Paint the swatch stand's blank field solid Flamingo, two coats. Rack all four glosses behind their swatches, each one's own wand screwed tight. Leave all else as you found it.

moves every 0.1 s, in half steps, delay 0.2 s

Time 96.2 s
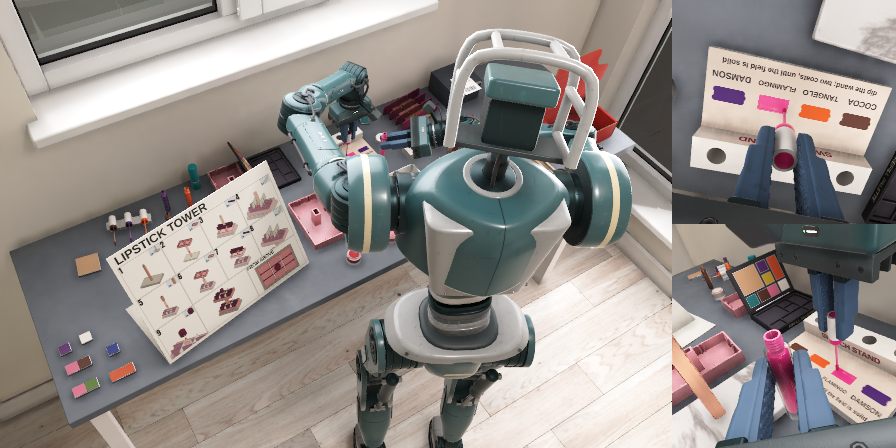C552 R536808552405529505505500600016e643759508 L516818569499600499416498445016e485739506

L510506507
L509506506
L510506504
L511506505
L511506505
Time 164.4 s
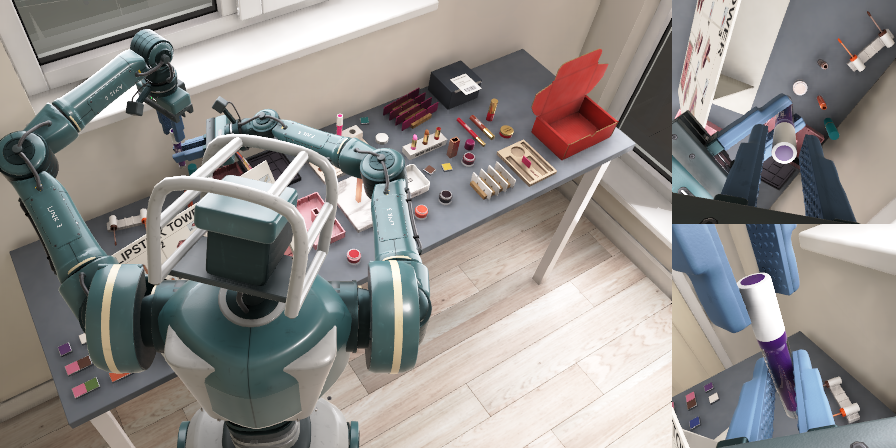C552 R416758493405530490489500599015e527728454 L419742493502600500422501563026e372702435

L500500503
hold
hold
L500500500500508500500
L500500500500542500500
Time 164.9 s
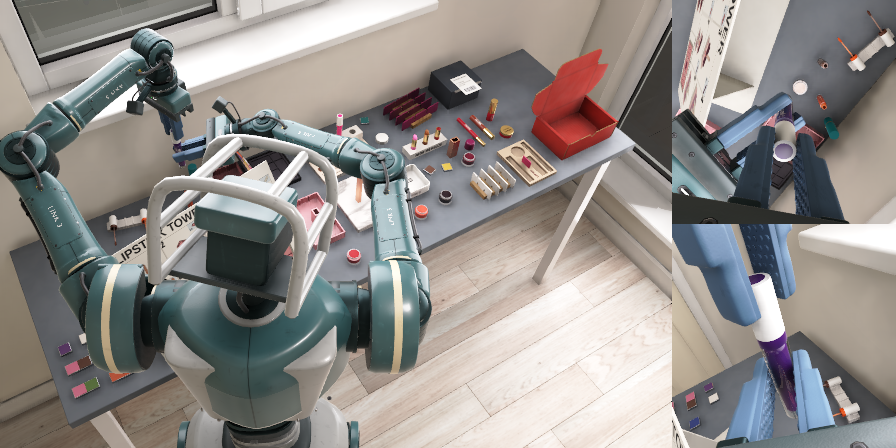C552 R416758493405530490489500599015e527728454 L419742493502600500422501563015e373702435

L500500500501578499500
L501500501501596499500
L500500500501602499500
L500500500501600499500
L500500500501600499500e500500500
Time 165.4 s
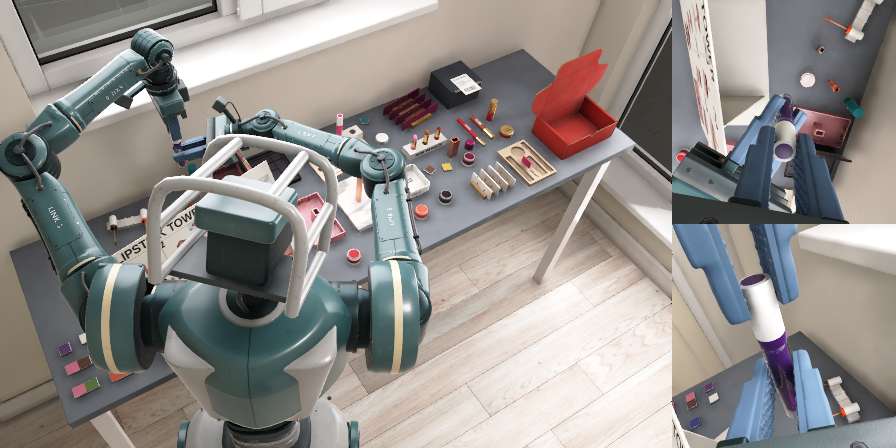C552 R416758493405530490489500599015e527728454 L419742493502600500469501595015e373704436

L501500501501602499500
L501500501503600497500
L501500501503600497500
L500500500501600499500
L500500500501600499500
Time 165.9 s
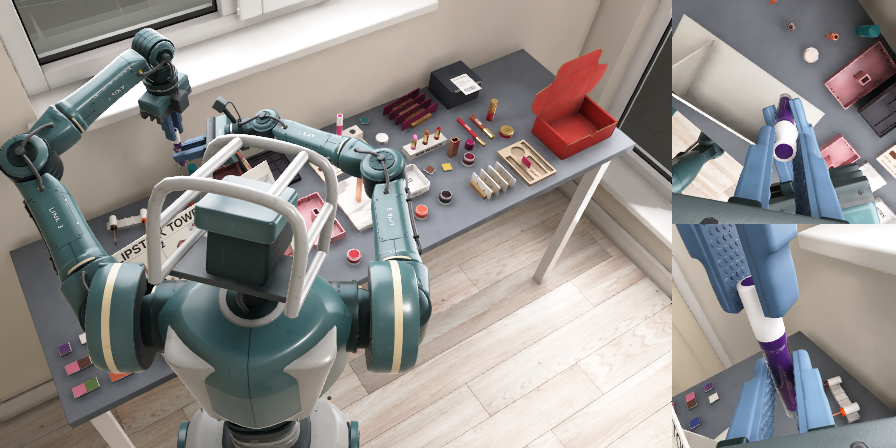C552 R416758493405530490490501599015e527728454 L419742493502600500558499582015e373705436

L501500501501602499500
L501500501501600499500
L500500500501602499500e499502499
L500500500501604499500
L500500500501596499500
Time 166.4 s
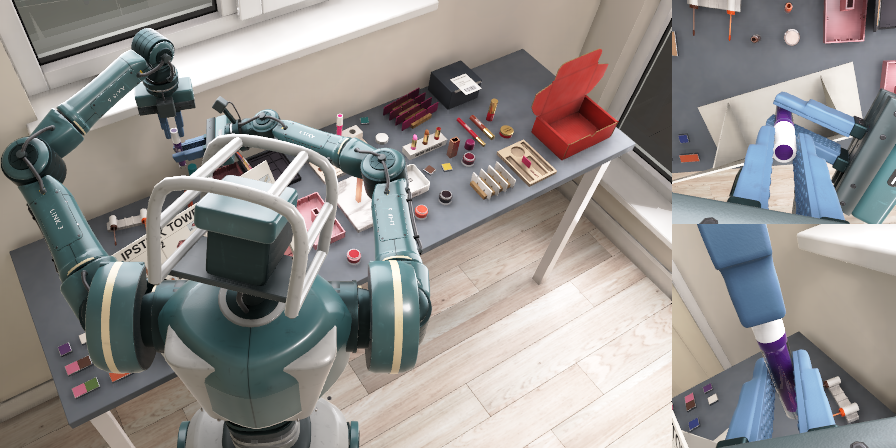C552 R416758493405530491490500600015e528728454 L419742493501600500600499504016e373708437

L500500500501564499500
hold
hold
hold
L500500500500502500510
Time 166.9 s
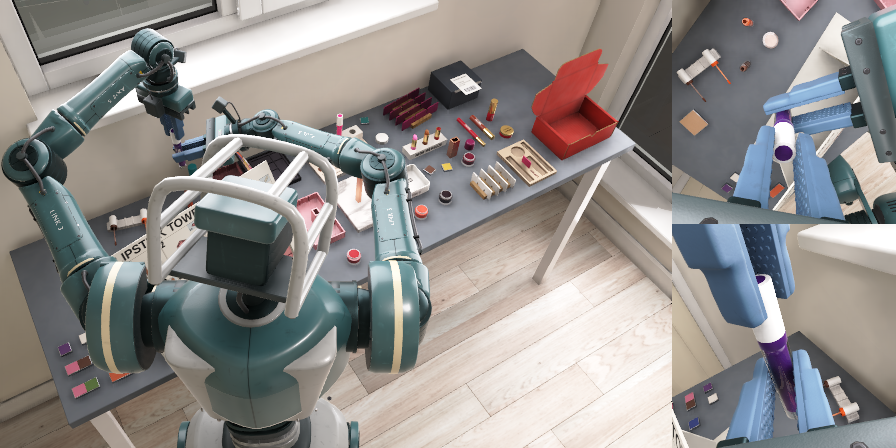C552 R416758493405530490490500599015e528728454 L419742493502600500587499451016e373708437

L500500500500502500507
hold
hold
L500500500501500499500
L500500500507500496500
L500500500513500493500
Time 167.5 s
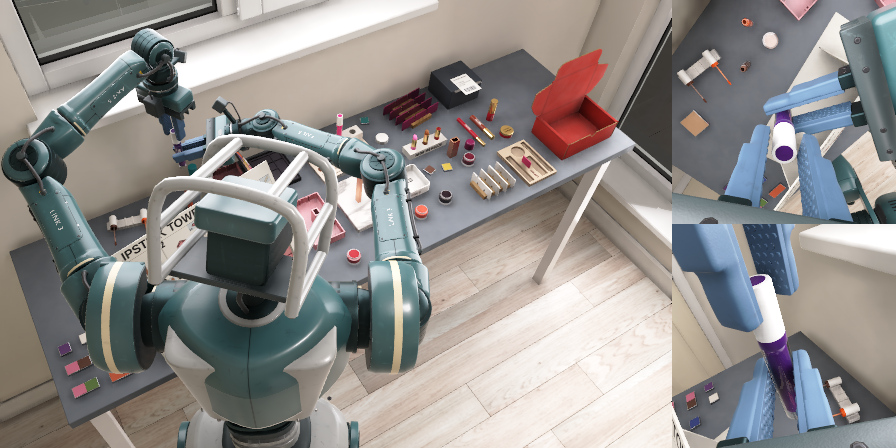C552 R416758493405530490489500599015e527728454 L419742493502600501587499450023e372708437

L500500500514500491500
L500500500514498491500
L501500501513498493500
L501500501508500494500
hold
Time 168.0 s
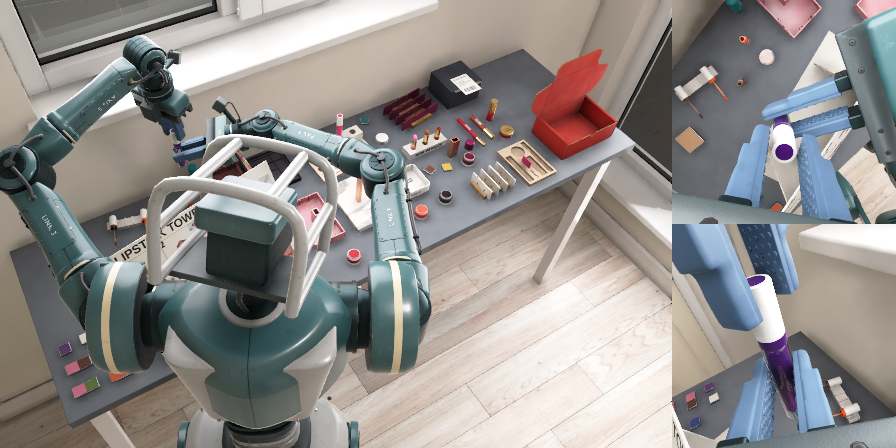C552 R416758493405530490489500599015e527728454 L419742493508599512587499451023e366710433

L500500500501500499500
hold
hold
L500500500500500500477
hold
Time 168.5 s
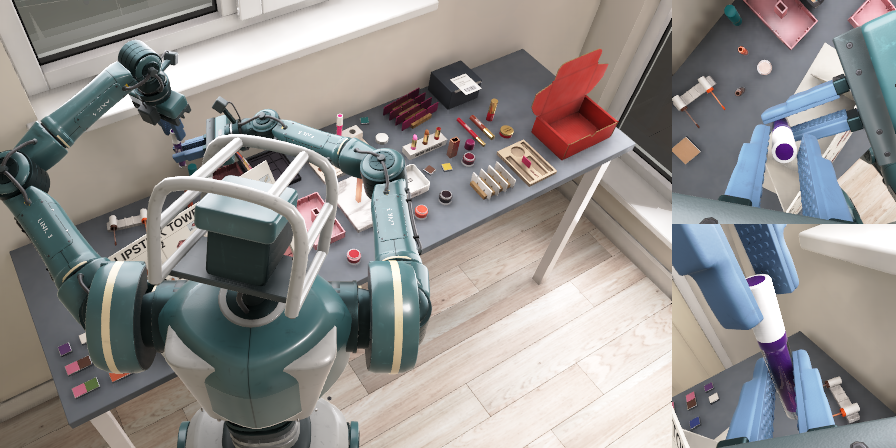C552 R416758493405530490489500599015e527728454 L419742493510598515587498450023e365711432

hold
hold
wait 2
R500500500500500500523
hold
hold
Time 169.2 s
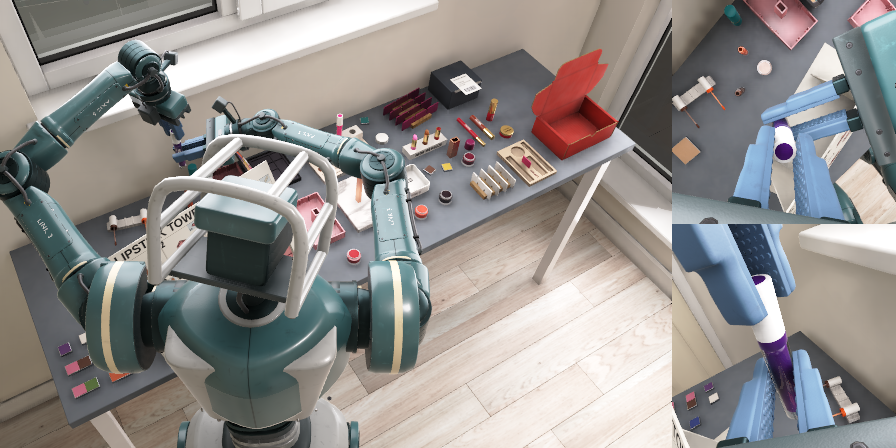C552 R416758493405530490489500599016e527728454 L419742493510598515587498450016e365711432

hold
hold
hold
R508498500
R524492501
R545488505
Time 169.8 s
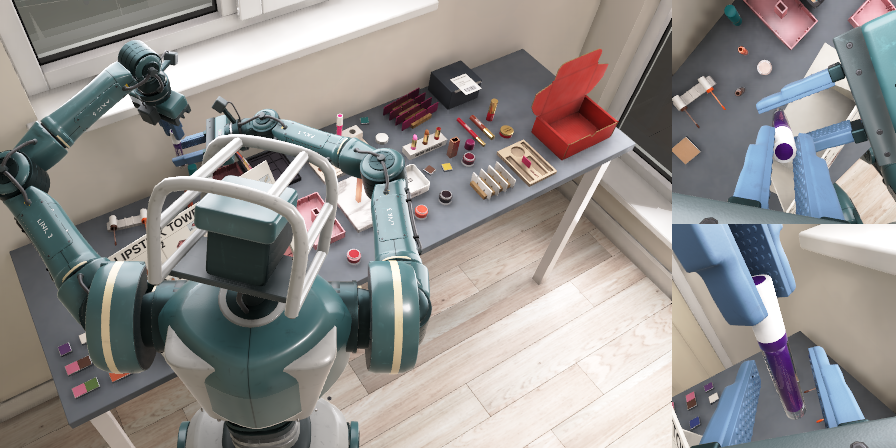C552 R416758493405530490489500599038e528728454 L419742493510598515587498450016e365711432

R567486503
R579490502 L500506503499496501500
R582496502 L497514509499486501500
R574498502 L495528517499472501500
R555500501 L490540524499458501500
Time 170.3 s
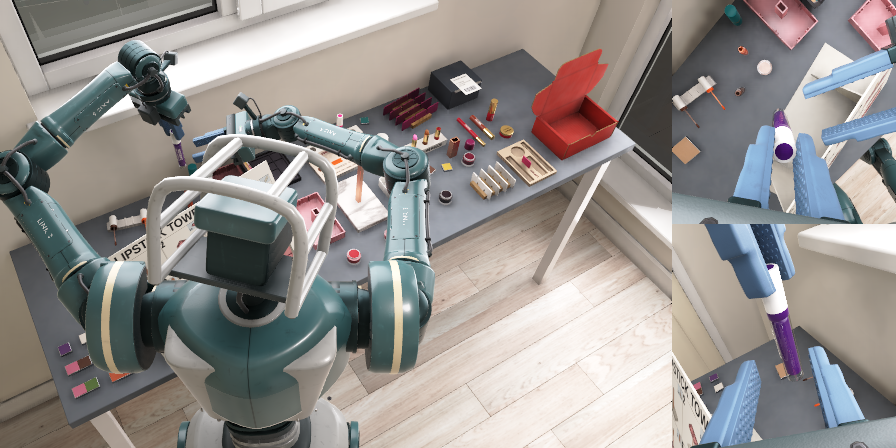C552 R431756493405530490490500599038e544726453 L419743494510599514588498453016e366711433

R534500500 L488550530496446501500
L486558534497438503500
L488564538500432503500e520514520
L488564538500432503500e521512518
L486560537501434501500
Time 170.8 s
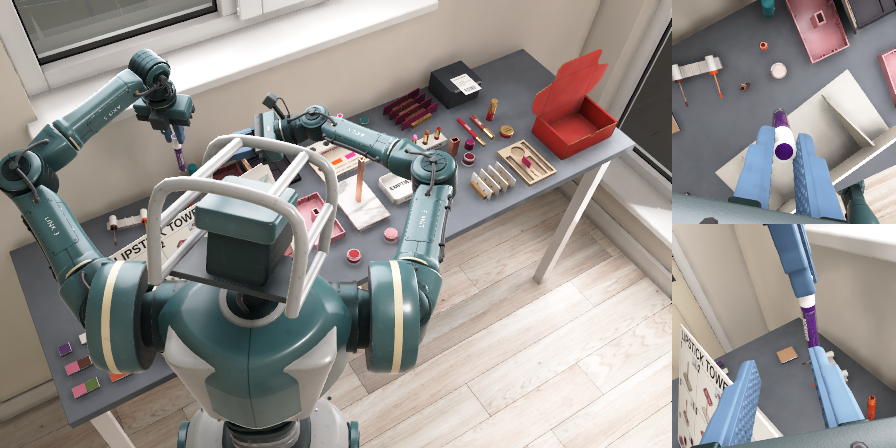C552 R442755494405530490489500599038e551726451 L416757503500599515600499503016e370715437

L488554533503442503500
L490544527503452503500
L493532518504464501500
L496518513503480500500
L499506504500492500500
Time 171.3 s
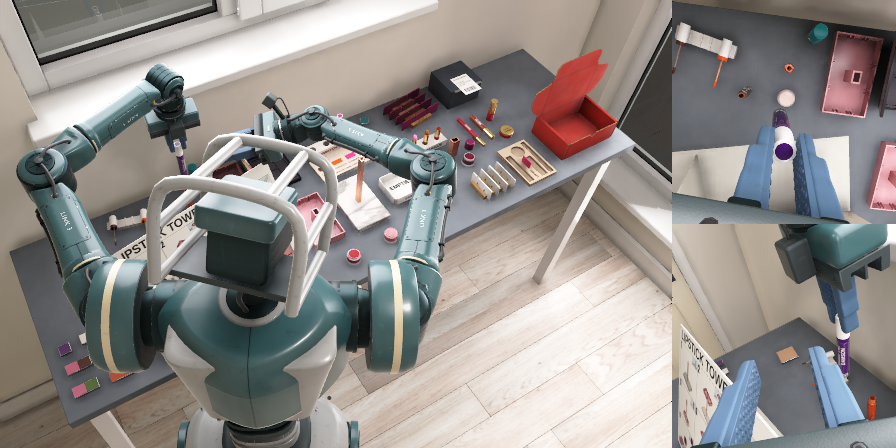C552 R442756494405530490489501599038e551726451 L413770510492599514588500548016e375719441

L500500500500498500500
hold
L500500500
B500499500
B502497500
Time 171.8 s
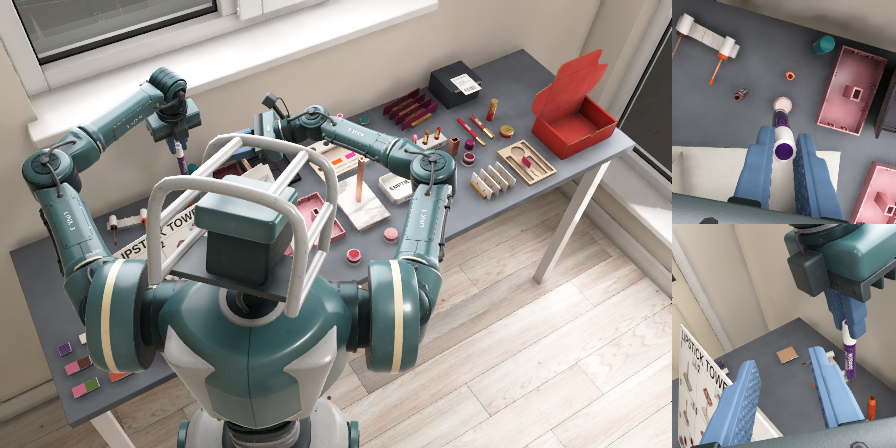C552 R442755494405530490489500599038e551726451 L413771511491599514585500553016e375719441

B504494500
B505491500
B506488500
B508485501
B510483501
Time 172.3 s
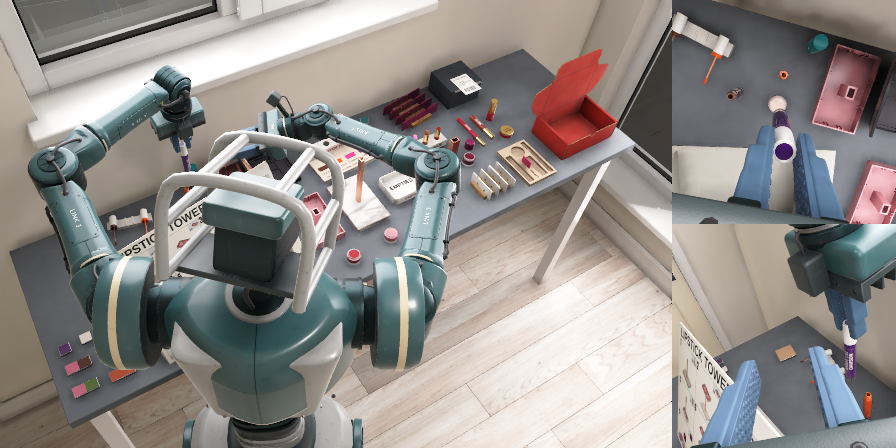C552 R445756496405530490489500599038e554726453 L417771513491599514585500553016e379719443

B512480501
B513477501
B515475501
B516472500
B517470500
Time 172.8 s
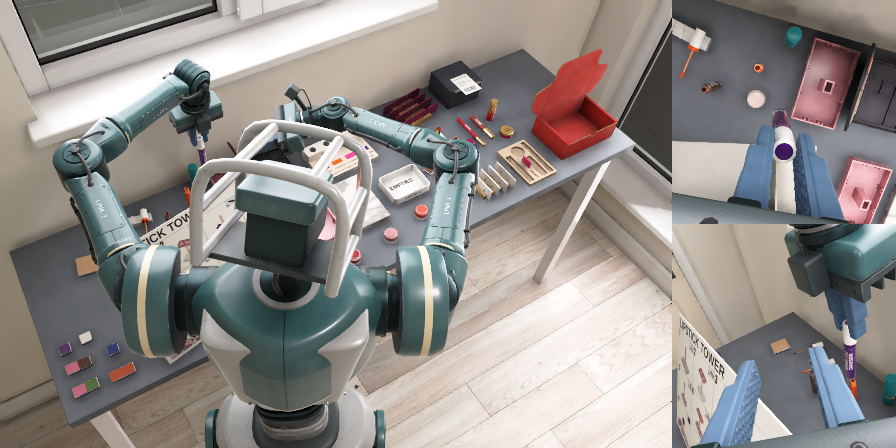C552 R456755502405530489489500599038e565726460 L427771520491599514584500554016e390719450

B518468501
B519467502
B520465501
B521463501
B522462501
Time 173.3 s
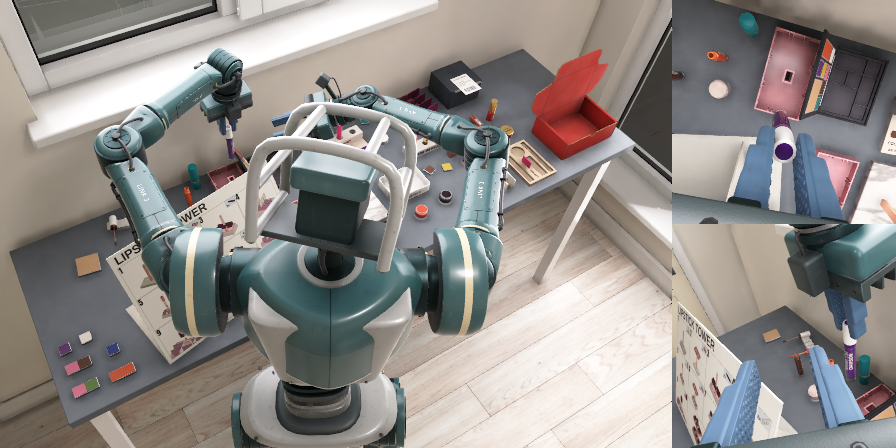C552 R473755512405530489489500599038e582726470 L444771530491599514584500554016e407719459

B522461501
B522461501
B523460502
B523460502
B522461501
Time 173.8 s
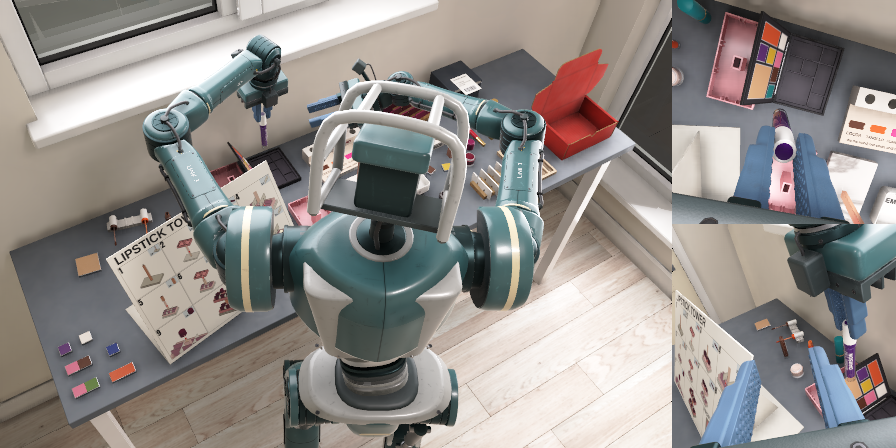C552 R493755524405530489488500599038e603726483 L464771542491599514584500554016e428719471

B522461501
B522461501
B522461501
B522462501
B521463501
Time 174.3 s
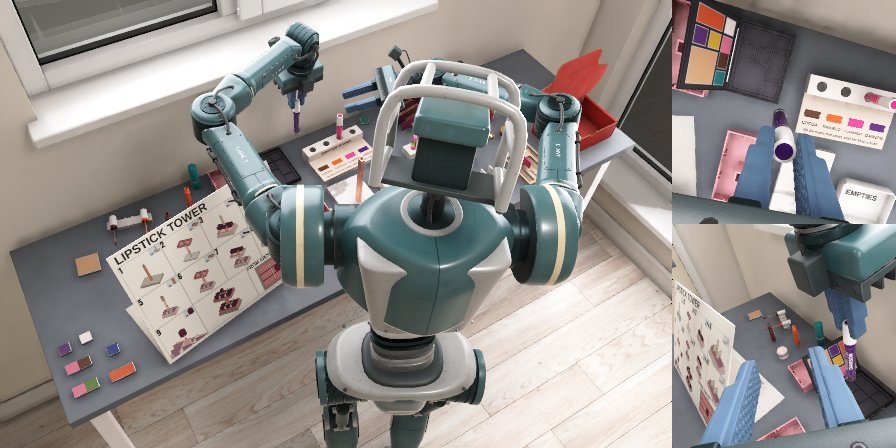C552 R513755537405530488488500599038e623726496 L484771554491599514584500555016e448719483

B520465501
B519466501
B518468501
B517470501
B516473501
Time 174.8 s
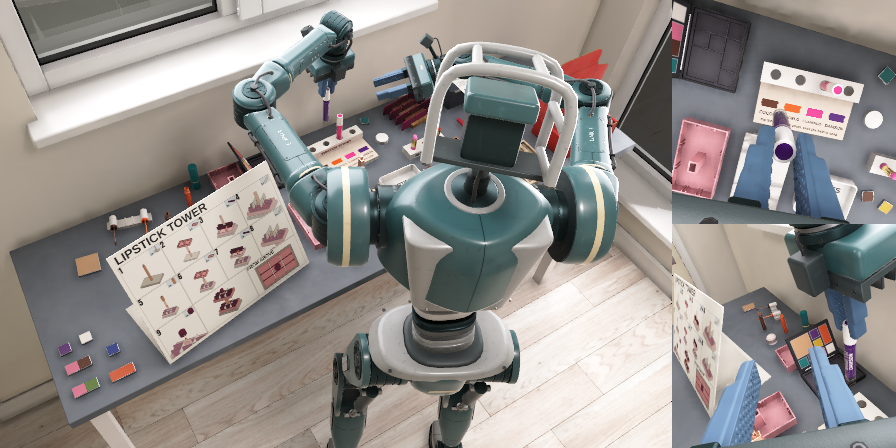C552 R532755548405530488487500599038e641726507 L503771565491599514584500555016e466719494

B515475501
B513477501
B511480501
B510482501
B509485500
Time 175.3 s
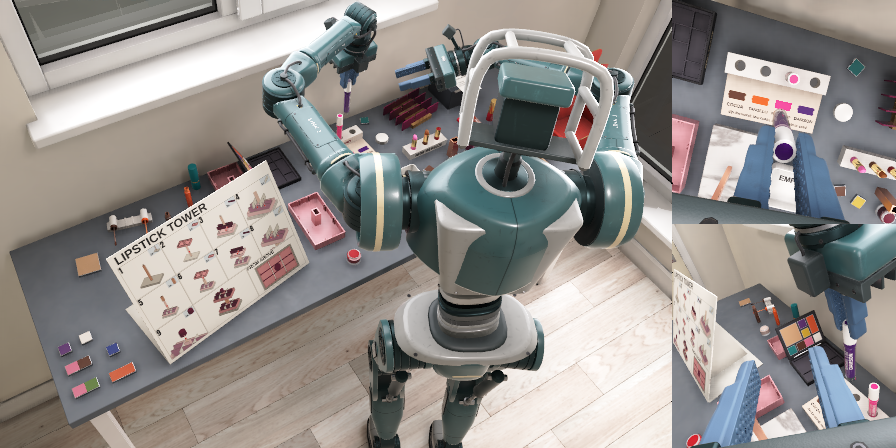C552 R545755556405530487487501599038e654726516 L516771573491599514583500555016e479719502

B507488500
B505492500
B503494500
hold
hold
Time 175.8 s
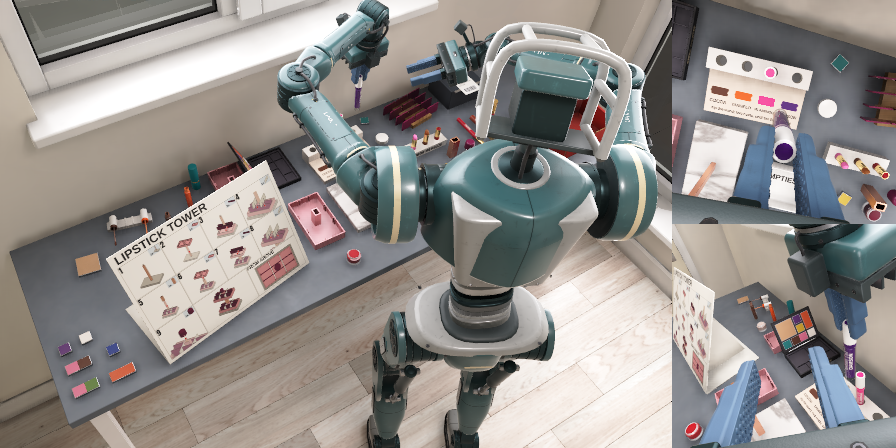C552 R550755559405530487487500599038e660726519 L521771576491599514583500555016e485719505

hold
hold
hold
hold
L500502500
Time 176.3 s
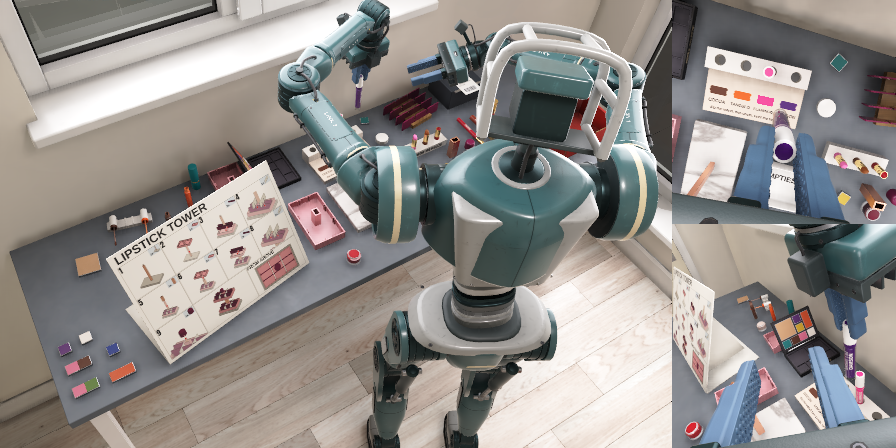C552 R550755559405530487487500599038e660726519 L521771576491599514583500555016e485719505

L497514506
L496528513
L496546521
L496562530
L495576537
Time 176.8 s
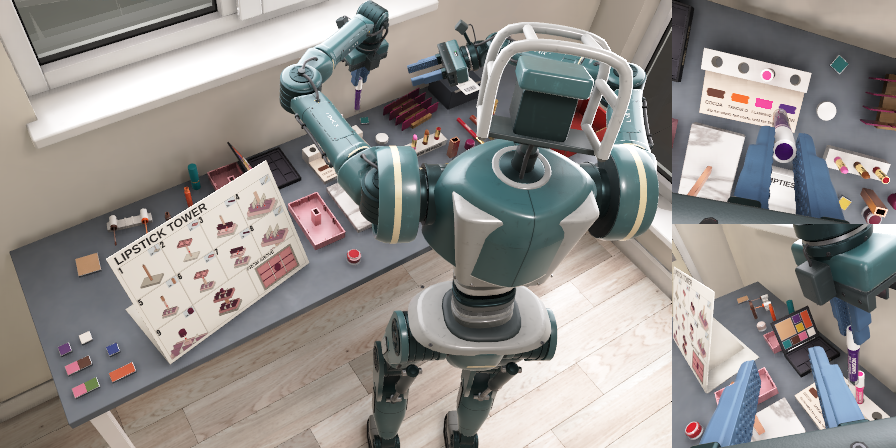C552 R550755559405530487487500599038e660726519 L520777579491599514583500555016e486722506

L496584541
L495582537
L496572527
L497554514
L499538504
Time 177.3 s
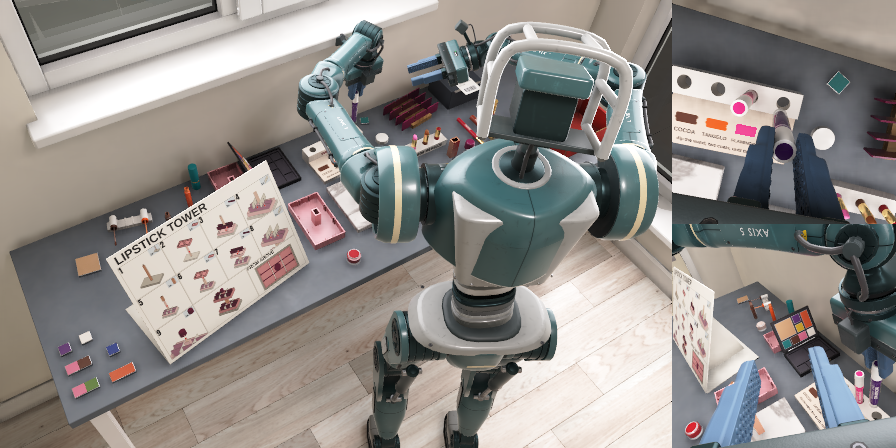C552 R550756559405530487487500599038e660726519 L519798588491599513583500555016e496733511

L499520501
L500506500
hold
hold
L499508501499498499500
L499516501
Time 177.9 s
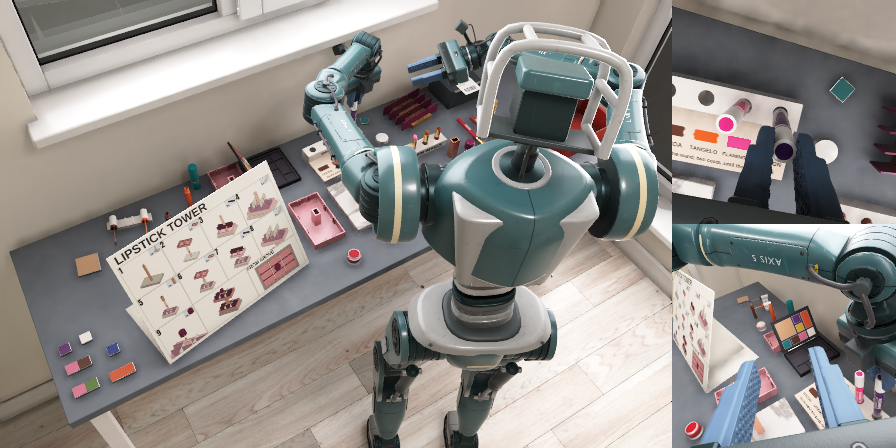C552 R550755559405530487487500599038e660726519 L519803588491599514583500555016e497735512

L500520500
L500516500
L500510500
hold
hold
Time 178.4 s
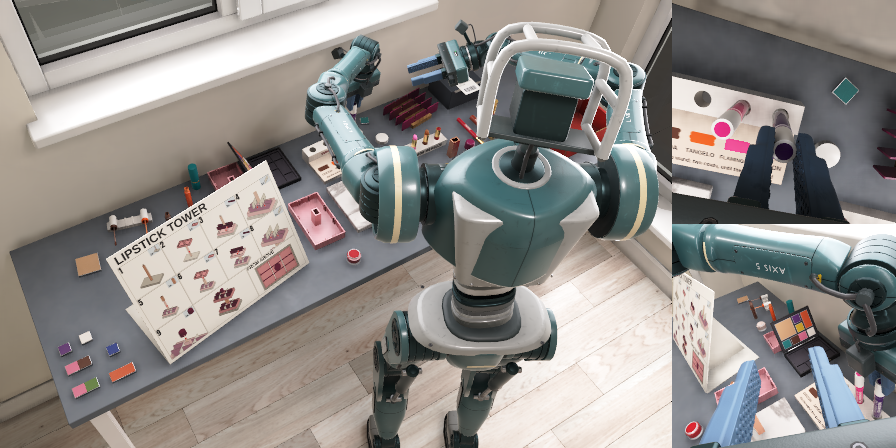C552 R550755559405530487487500599038e660726519 L519807589491599513583500556016e499738512

hold
L500512500
L500522500
L500524500
L499516501
L500508500
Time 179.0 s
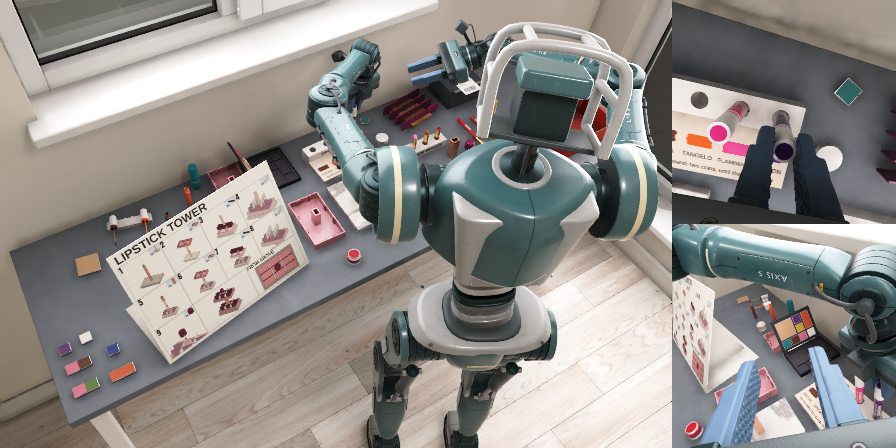C552 R550755559405530487487500599038e660726519 L519810589491599513583500556016e500739512

hold
hold
hold
L500502500500500497513
hold
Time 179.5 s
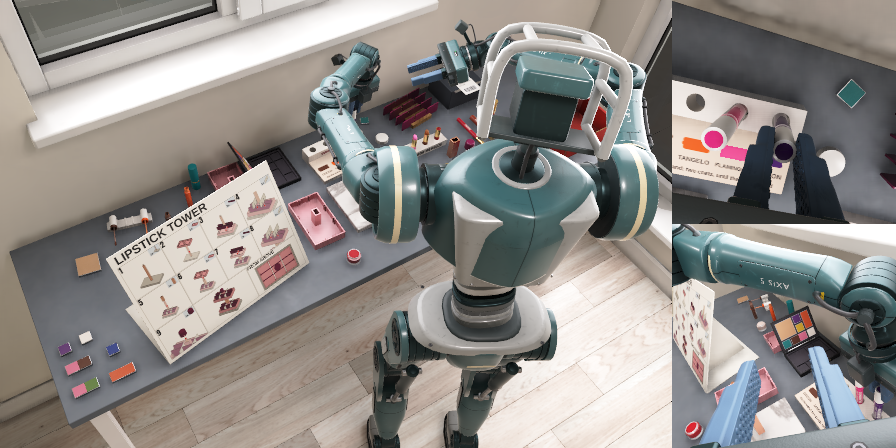C552 R550755559405530487487500599038e660726519 L519811589491599513583500556016e500740512

L500500500500500500500
hold
L501496501
L500484500
L499468499500498500500
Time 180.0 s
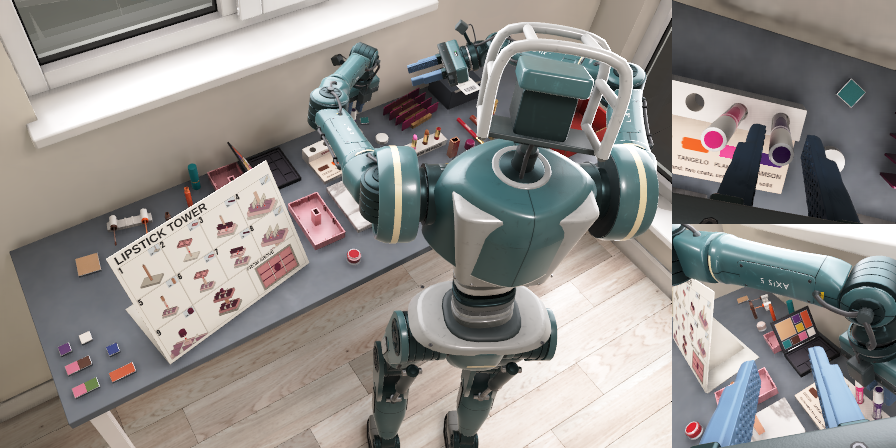C552 R550755559405530487487500599038e660726519 L519811589492599513583499556029e500740512

L497462492499484499500
L494464486497466497500
L491476477497450497500
L490484473496440499500
L487492470496434499500
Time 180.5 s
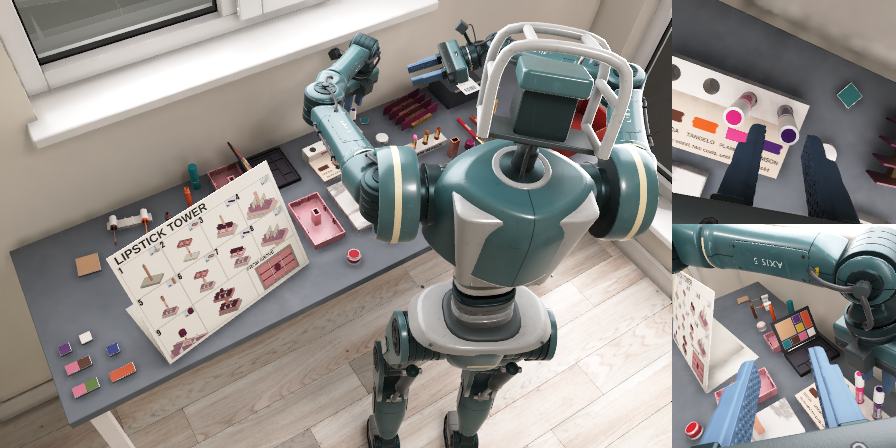C552 R550755559405530487487500599038e660726519 L518803586491599510568499573029e496736511

L490494470497434500500
L490494470497436500500
L487494470497434503500
L488496472497434503500
L488498472499434504500
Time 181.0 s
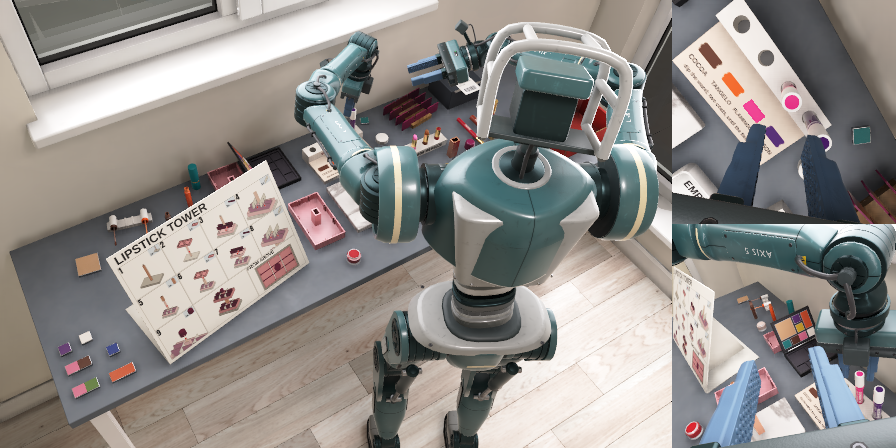C552 R550755559405530487487500599038e660726519 L515801578488599501515501599029e492734509

L490500470499434507500
L490500470499438507500
L490502473499444507500
L491502477499450507500
L494502483500464506500
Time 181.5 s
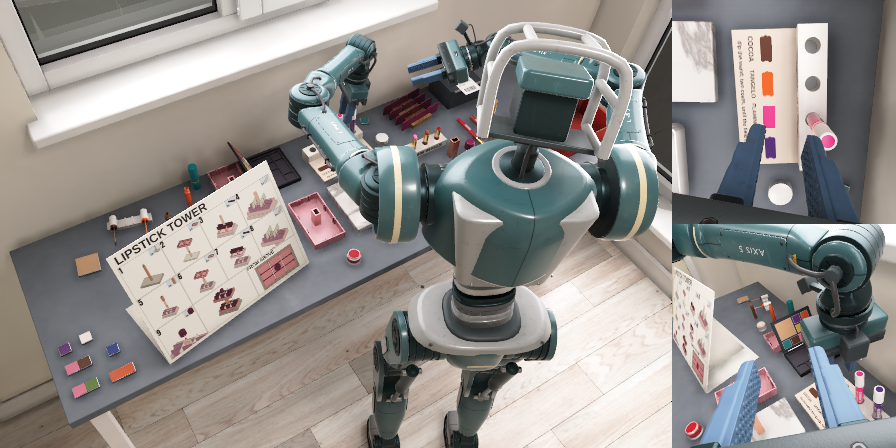C552 R550755559405530487487500599038e660726519 L512801570485599492458501591029e489734508

L496502490500474503500
L497500494
L499500499499496501500
L500500500
hold
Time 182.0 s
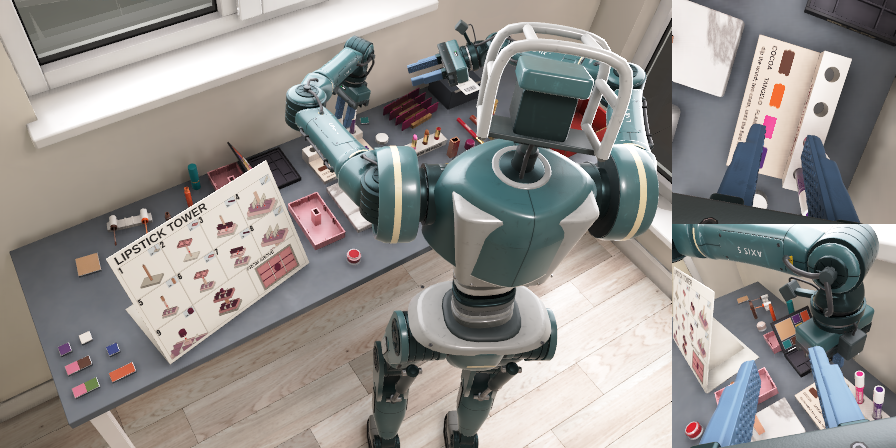C552 R550755559405530487487500599038e660726519 L510801568484598488440500580029e488735507

hold
B499501500
B498504500
B496507500
B494511500
B492514500
